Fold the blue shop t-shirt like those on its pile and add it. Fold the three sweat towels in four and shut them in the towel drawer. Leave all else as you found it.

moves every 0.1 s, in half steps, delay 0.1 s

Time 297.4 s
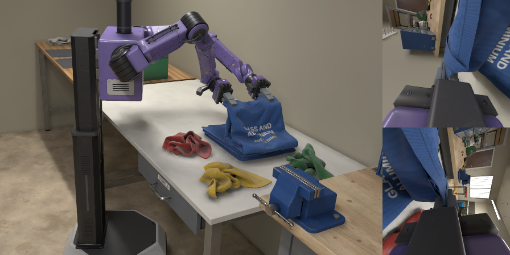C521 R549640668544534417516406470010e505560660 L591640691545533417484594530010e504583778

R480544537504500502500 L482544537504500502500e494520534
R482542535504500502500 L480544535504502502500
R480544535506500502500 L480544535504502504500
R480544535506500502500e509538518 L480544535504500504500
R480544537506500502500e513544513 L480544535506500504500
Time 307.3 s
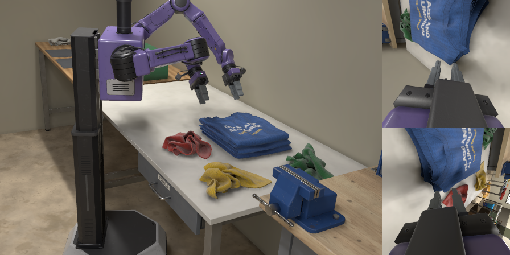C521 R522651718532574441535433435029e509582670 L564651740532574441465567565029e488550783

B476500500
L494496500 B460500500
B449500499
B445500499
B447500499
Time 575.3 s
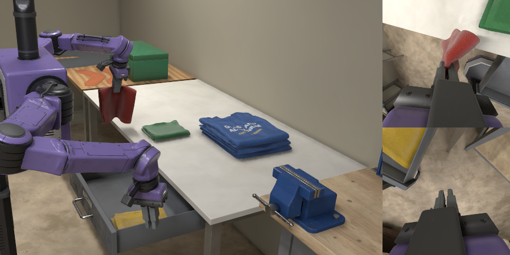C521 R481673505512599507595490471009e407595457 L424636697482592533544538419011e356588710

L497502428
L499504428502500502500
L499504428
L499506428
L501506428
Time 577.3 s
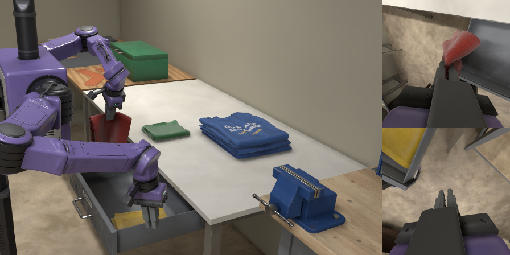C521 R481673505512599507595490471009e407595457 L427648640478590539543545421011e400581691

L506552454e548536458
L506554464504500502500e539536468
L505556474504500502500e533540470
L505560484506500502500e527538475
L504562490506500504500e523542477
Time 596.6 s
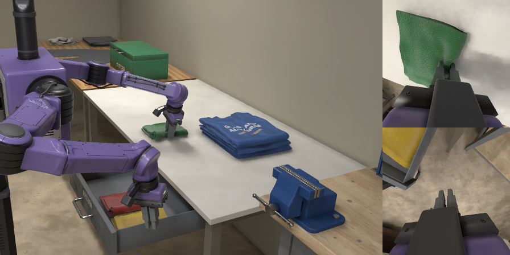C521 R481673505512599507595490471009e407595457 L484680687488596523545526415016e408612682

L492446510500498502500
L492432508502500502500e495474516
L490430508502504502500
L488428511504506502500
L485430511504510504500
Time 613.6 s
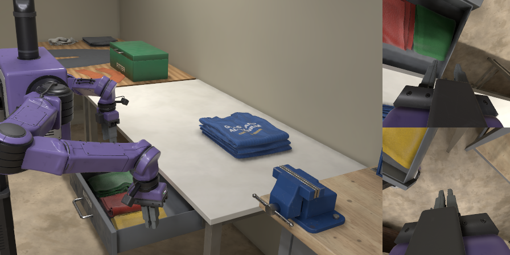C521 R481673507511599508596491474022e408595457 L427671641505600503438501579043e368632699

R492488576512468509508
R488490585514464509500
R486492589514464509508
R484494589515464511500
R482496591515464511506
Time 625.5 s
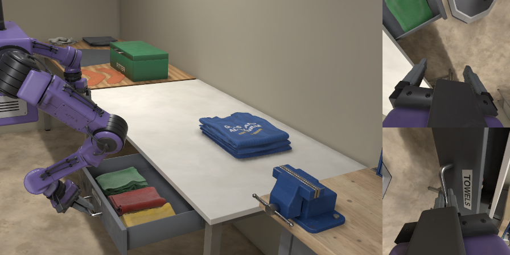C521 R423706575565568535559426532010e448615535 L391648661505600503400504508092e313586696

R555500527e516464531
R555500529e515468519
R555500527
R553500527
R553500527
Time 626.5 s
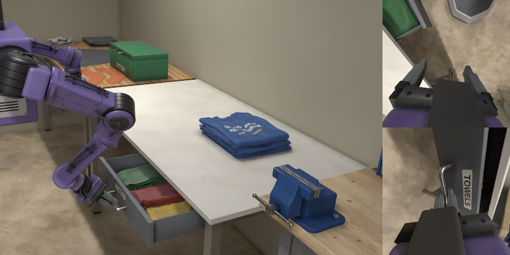C521 R442706586565568536559426533010e453603543 L391648661505600503400504508092e313586696

R553500525
R553500525
R553500525
R555500527
R555500527e504488502
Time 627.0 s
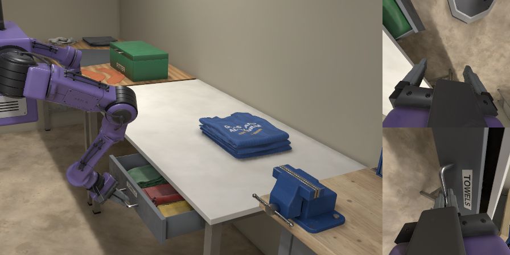C521 R452706591564568536559426533010e454599545 L391648661505600503400504508092e313586696

R555500525
R555500525
R555500525
R555500525
R553500525
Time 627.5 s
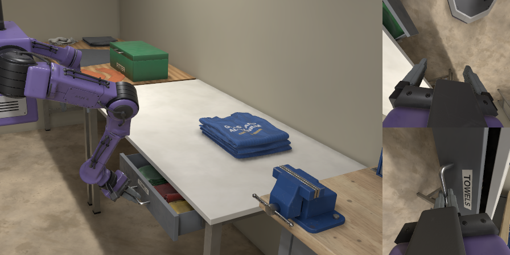C521 R461706596564568536559426533010e454596546 L391648661505600503400504508092e313586696

R553500525
R553500523
R545500520
R537500516
R524500509
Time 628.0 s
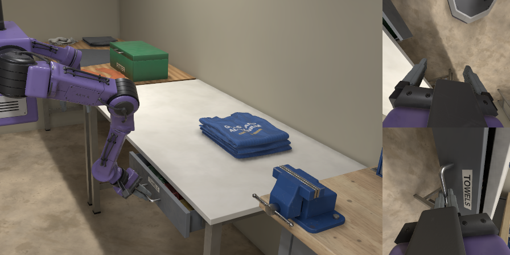C521 R470706601565568536559426533010e454594548 L391648661505600503400504508092e313586696

R516500505
hold
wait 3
R512500501
R514500503
R516500505
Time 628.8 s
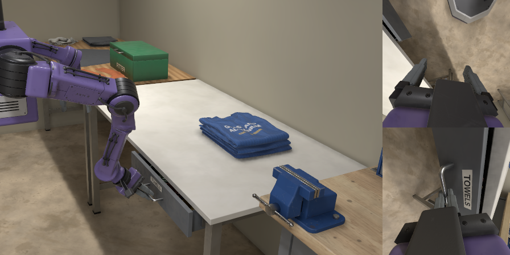C521 R471706601565567536559426533010e454594549 L391648661505600503400504508092e313586696

R518500505
R518500505
R516500505
R516500505
R516500505
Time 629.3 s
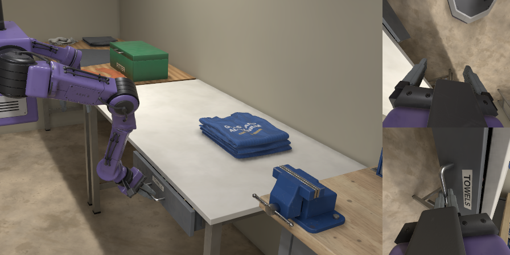C521 R473706602565567536559426533010e454594549 L391648661505600503400504508092e313586696

R518500505
R518500505
R516500505
R516500503
R516500503
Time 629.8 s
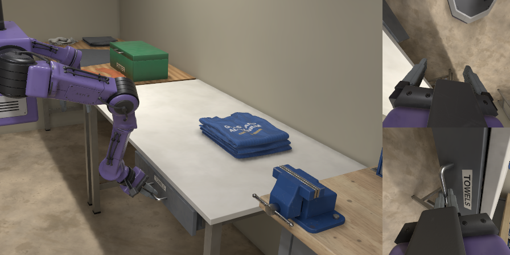C521 R475706603565567536559426533010e454594549 L391648661505600503400504508092e313586696

R518500505
R518500505
R516500505
R514500503
R514500501
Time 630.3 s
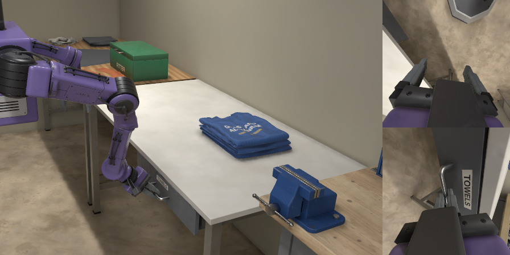C521 R477706605565567536559426533010e453594550 L391648661505600503400504508092e313586696

R514500501
R514500501
R514500503502504498500
R516500503
R518500505
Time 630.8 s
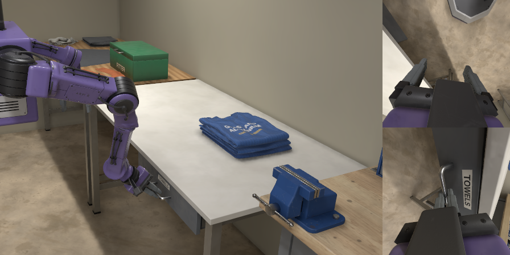C521 R478706605565567536559426532010e453594550 L391648661505600503400504508092e313586696

R522500507
hold
R504502500500502500500
hold
hold
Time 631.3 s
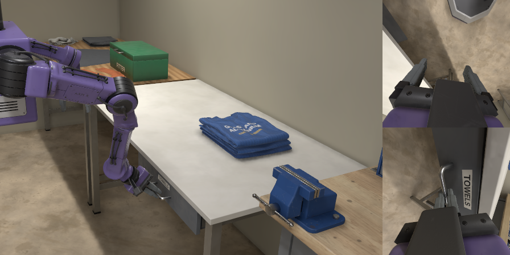C521 R478706605565567535559426532010e453594550 L391648661505600503400505508092e313586696

hold
R504500500
hold
R504500498502502498521
hold
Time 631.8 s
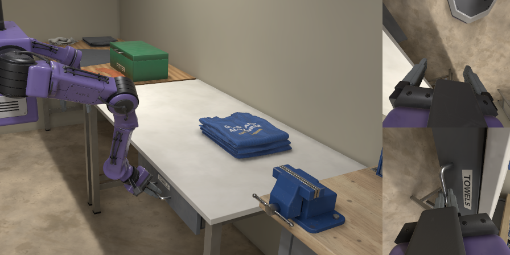C521 R478706605565567535559426533010e453594550 L391648661505600503400504508092e313586696

hold
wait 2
R500500500
hold
hold
R490488494
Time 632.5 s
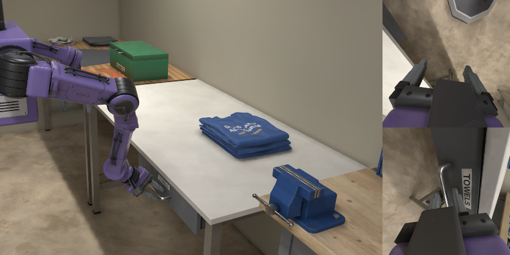C521 R478706605566566535559425531031e453594550 L391648661505600503400504508092e313586696

R478478491
R465464484498500502500
R455456478498500502511
R449452474498498504500
R447454471498498506513
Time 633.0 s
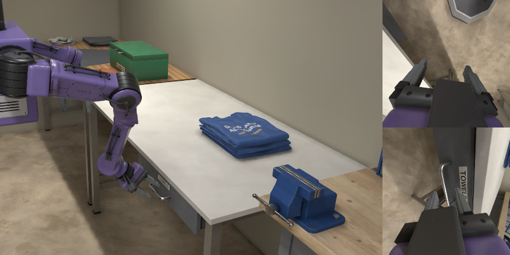C521 R471699601565568535559426532042e456588548 L391648661505600503400504508092e313586696

R448456462498498508500
R450460456498500510513
R452462450499500512500
R454462450499500512509
R453464448499498514500
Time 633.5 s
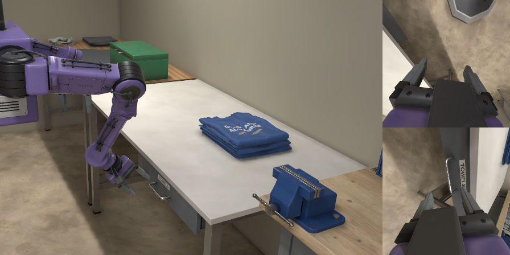C521 R461691592559573535564431534077e460579543 L391648661505600503400504508092e313586696

R454464450499498512507
R453464448499498512500
R453464448501498512507
R453466446501498514500e510468453
R453468448501498514503e510472449
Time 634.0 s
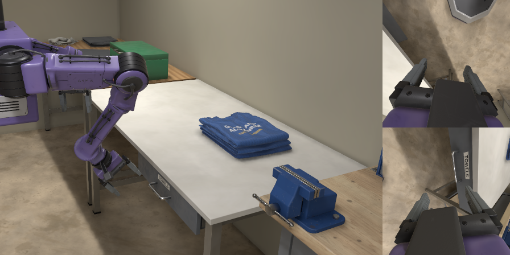C521 R451683582552578535570437535091e462571535 L391648661505600503400504508092e313586696

R462472456501498512500e506478456
R470480465e505484470
R483488481
R492496490500500502500
hold
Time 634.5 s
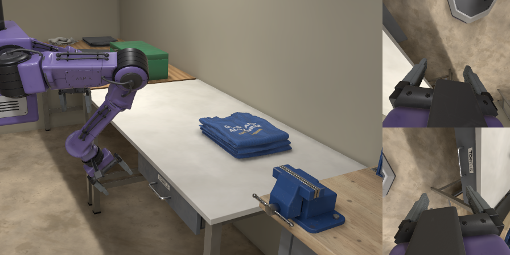C521 R446679575547580536573441535094e463568528 L391648661505600503400504508092e314586696

hold
hold
hold
hold
hold
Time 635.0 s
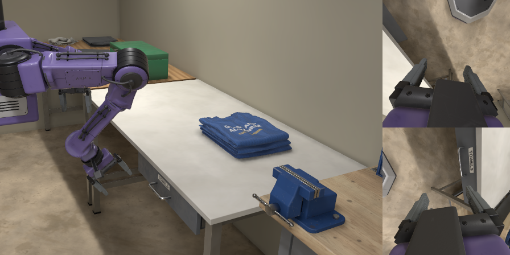C521 R446679575547580536573441535094e463568528 L391648661505600503400504508092e314586696

hold
hold
hold
hold
hold
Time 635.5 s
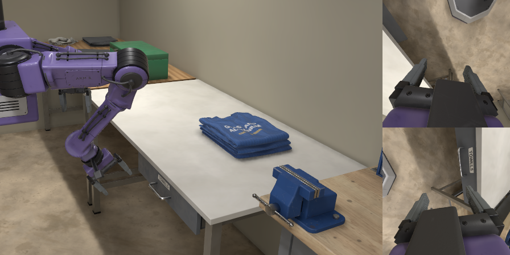C521 R446679575547580536573441535094e463568528 L391648661505600503400504508092e314586696

done
